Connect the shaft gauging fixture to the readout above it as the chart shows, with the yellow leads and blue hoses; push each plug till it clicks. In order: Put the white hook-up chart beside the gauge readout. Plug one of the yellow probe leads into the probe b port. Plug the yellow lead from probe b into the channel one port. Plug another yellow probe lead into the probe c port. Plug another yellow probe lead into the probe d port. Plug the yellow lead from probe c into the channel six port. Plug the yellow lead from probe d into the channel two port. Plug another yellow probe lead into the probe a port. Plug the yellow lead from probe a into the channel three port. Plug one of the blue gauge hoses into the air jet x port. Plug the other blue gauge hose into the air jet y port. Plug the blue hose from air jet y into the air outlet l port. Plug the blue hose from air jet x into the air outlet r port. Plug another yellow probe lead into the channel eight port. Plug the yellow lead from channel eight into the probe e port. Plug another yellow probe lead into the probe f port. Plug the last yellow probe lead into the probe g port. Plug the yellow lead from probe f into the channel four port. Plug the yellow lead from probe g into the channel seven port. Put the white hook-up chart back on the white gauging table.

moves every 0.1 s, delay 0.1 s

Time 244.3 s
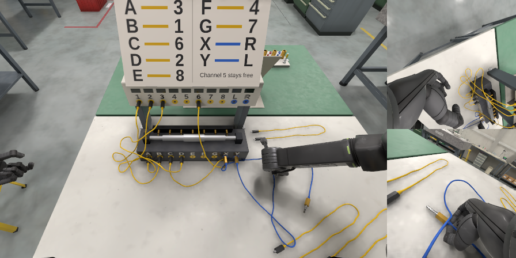C552 R578666334486596526599513506000t515530591i516547591m505536563r492534555l482532550e602567292 L388606311592516535518402499023t514485591i514436592m506463562r492466555l482467550e371554224 E500553

Rt501510494i502492495m500500497r500500497l500500498
Rt502514492i503488493l501500498
Ri502489494m500500497
Rm500500497r500500498l501501498
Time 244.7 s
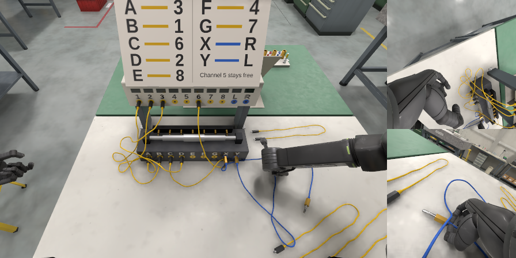C552 R578666334486596526599513507000t515532589i516545590m505536560r492534553l483532548e602567292 L388606311592516535518402499023t514485591i514436592m506463562r492466555l482467550e371554224 E500553

Rr500500498
Rm500500497r500500498l500500498
Ri502489494r500500498l500500498
hold
R501499494m500500498r500500498l500500498
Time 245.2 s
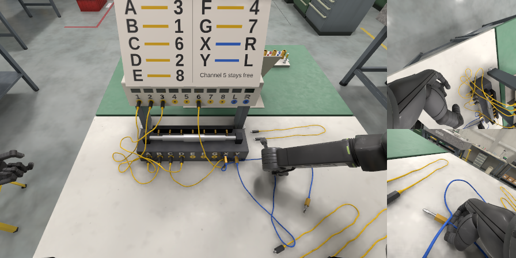C552 R578666334486596526599513507000t515532590i516545590m506537556r492534550l483533545e602567292 L388606311592516535518402499023t514485591i514436592m506463562r492466555l482467550e371554224 E500553

R501497488
R500495478t501511494i501491495m500500498r500501498l500501499
R500494470t501507497i501494497m500501498l500501499
R499493465t501505498i500495498
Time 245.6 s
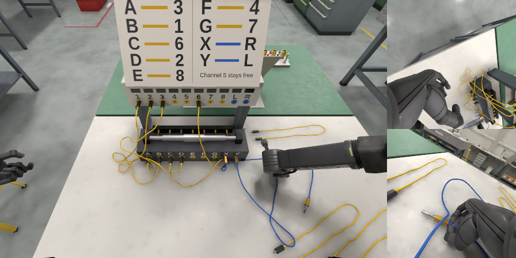C552 R578665330486596526599513507000t514532590i517545591m506537554r492535548l482534544e604567290 L388606311592516535518402500023t514485591i514436592m506463562r492466555l482467550e371554223 E500553

R500492463r499501499l500501499
R500488467t502507496i500493496
R500484474t502509495i502492495
R500484483t502511494i502491494
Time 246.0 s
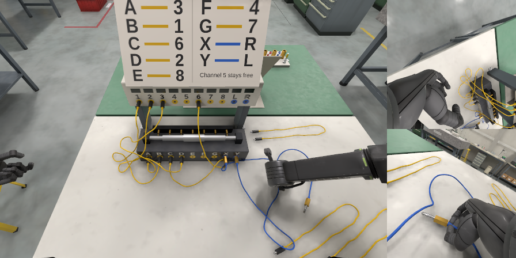C552 R577663319486596526599513506000t514531590i516545591m505538553r491536547l482535543e609565286 L388605311592516535517402499023t514485591i514436592m506463562r492466555l482467550e371554224 E500553

R500488491t502512494i501489494
Rt502512493
Rt502508496i500492496r500501499
Rt503506497i501494497
